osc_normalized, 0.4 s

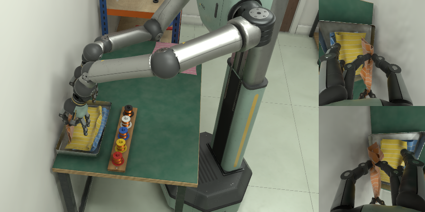R 668 -94 143, 31 -14 -94, -86 38 -34, 0, tips 0 -6 143, 23 74 146, 0 11 147, -23 74 147. L 742 77 143, 34 -19 -92, 85 -37 39, 0, tips 0 8 146, 23 -79 145, 0 -9 148, -23 -77 145. Base. Camera 769 1154 1294, -25 -66 -71, -95 32 4

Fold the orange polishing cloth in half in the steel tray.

[0.056, -0.027, -0.107, -0.018, -0.036, 0.000, 1.00, 0.000, 0.000, 0.000, 0.000, 0.000, 0.000, 0.000, 0.000, 0.000, 0.000, 0.000, 0.000, 0.080, -0.037, -0.061, -0.039, -0.091, 0.000, 1.00, 0.000, 0.000, 0.000, 0.000, 0.000, 0.000, 0.000, 0.000, 0.000, 0.000, 0.000, 0.000, 0.000, 0.000, 0.000]
